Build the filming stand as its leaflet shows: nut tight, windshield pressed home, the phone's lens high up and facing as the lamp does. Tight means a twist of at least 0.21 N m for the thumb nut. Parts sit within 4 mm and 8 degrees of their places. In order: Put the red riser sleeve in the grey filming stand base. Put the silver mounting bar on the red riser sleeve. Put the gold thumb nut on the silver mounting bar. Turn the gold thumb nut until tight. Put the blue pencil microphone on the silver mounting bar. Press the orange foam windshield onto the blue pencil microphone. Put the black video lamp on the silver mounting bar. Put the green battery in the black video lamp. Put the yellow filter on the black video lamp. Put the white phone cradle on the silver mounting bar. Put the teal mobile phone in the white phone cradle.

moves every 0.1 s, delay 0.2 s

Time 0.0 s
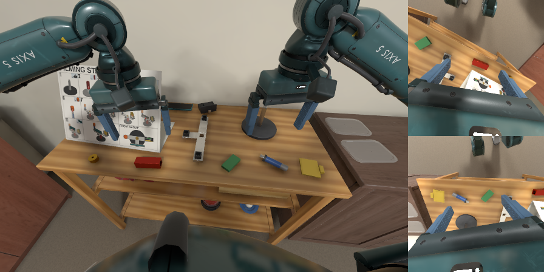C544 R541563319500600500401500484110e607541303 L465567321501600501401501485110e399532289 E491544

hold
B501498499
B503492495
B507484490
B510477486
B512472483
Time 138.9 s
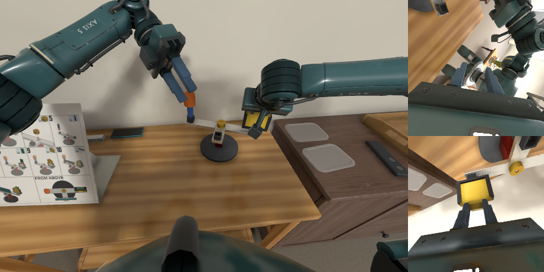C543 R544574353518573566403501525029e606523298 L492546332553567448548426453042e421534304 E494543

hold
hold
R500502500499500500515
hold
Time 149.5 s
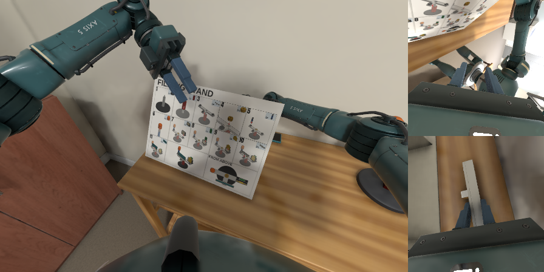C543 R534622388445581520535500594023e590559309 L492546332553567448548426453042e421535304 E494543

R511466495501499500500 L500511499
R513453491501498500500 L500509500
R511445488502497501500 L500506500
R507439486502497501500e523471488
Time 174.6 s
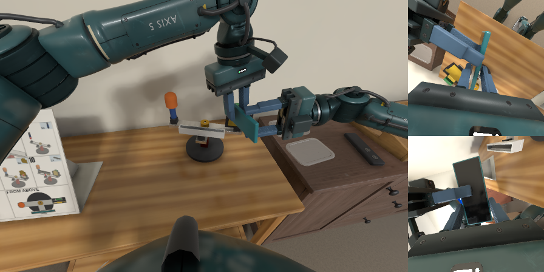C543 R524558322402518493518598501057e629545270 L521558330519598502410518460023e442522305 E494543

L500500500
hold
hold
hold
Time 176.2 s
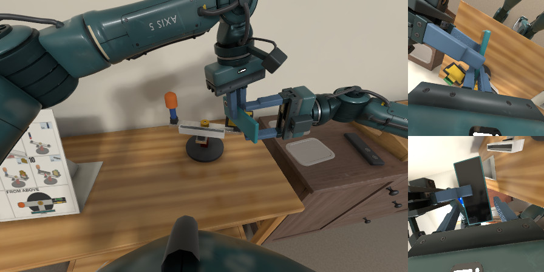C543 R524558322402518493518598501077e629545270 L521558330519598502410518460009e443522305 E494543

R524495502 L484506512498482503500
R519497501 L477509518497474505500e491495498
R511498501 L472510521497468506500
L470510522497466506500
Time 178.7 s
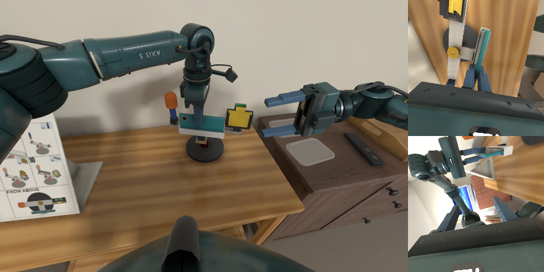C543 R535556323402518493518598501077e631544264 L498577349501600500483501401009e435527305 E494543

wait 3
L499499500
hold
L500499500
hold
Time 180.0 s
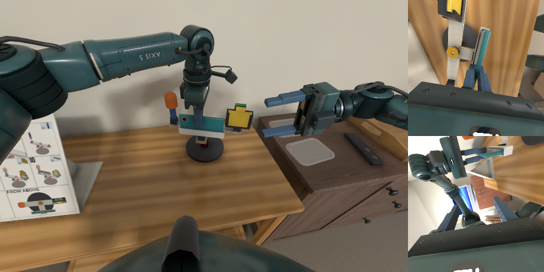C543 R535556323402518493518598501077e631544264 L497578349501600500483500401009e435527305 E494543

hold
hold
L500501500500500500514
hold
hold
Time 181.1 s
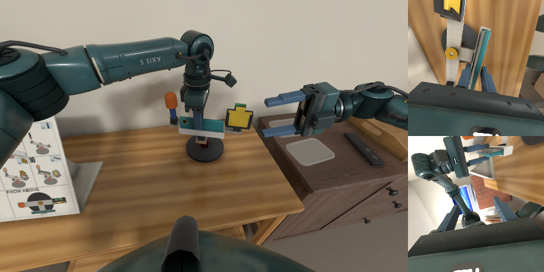C543 R535556323402518493518598501077e631544264 L497580349501600500483501401023e435528306 E494543

L500482500
L500469496
L500458489
L501451482500500500540
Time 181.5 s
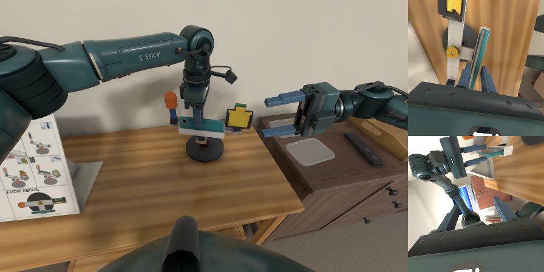C543 R535556323402518493518598501077e631544264 L497575348501600500483501401023e435525305 E494543

L502450476500500500540
L502458476500500500540
L502471481500500500540
L501484489500500500540
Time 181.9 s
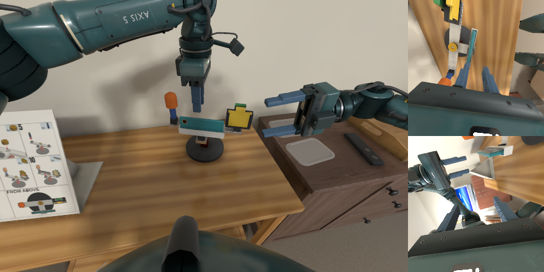C543 R535556323402518493517598501077e631544264 L498555340502600501483501401039e433515302 E494543

L500494496500500500540
L500499500500500500540
L500500501499500500540
hold
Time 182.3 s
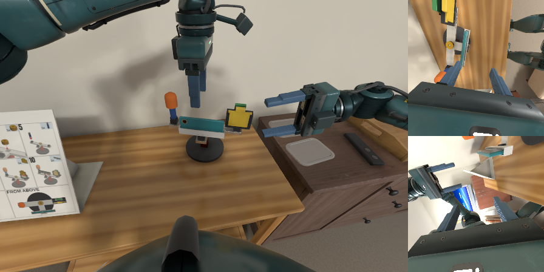C543 R535556323402518493517598501077e631544264 L498549336502600501483501401075e433512301 E494543

hold
hold
hold
hold
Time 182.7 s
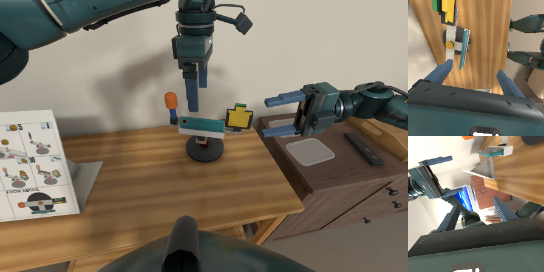C543 R535556323402518493518598501077e631544264 L498549336502600500483501401110e433513301 E494543

hold
hold
hold
hold
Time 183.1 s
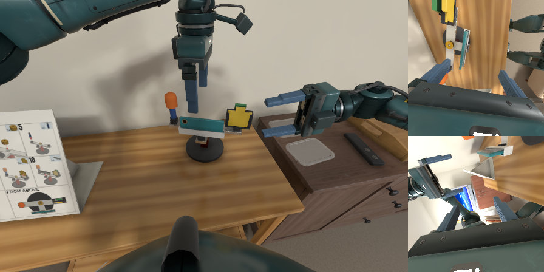C543 R535556323402518493518598501077e631544264 L498549336502600500483500401110e433513301 E494543

hold
hold
hold
hold
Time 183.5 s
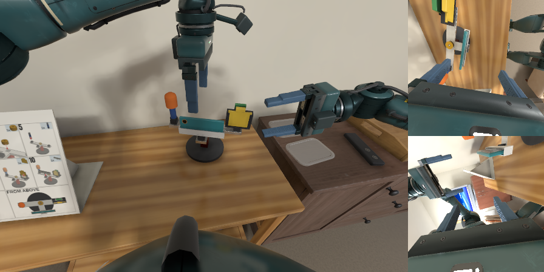C543 R535556323402518493518598501077e631544264 L498549336502600500483500401110e433513301 E494543

done
